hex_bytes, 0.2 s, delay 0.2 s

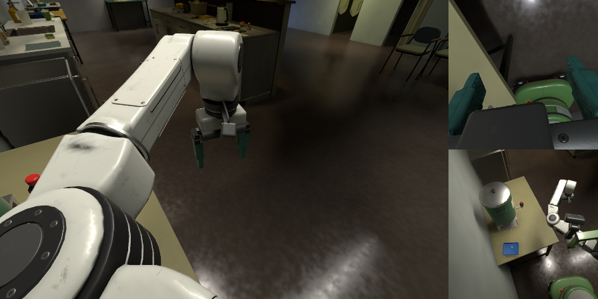R -7 327 365, 0 100 0, 94 0 34, 94. Base. Head -20 40. Camera 606, 0 64 76, 100 0 0

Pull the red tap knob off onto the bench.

80080080080080080000084774583C800800
